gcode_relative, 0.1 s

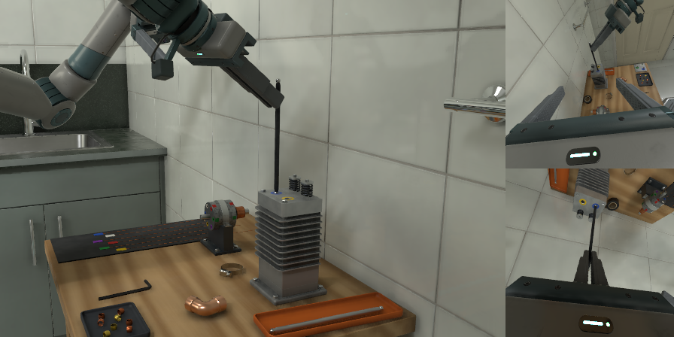R 659 388 334, 49 64 -59, -79 61 0, 7. L 459 575 397, 72 -44 -54, -61 -77 -17, 128. Camera 853 -468 403, -25 95 -21, 97 26 0

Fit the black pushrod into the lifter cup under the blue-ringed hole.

T1 G91 G1 X-0.2 Y0.5 Z-7.8 A0.0 B0.0 C0.0 S0.0
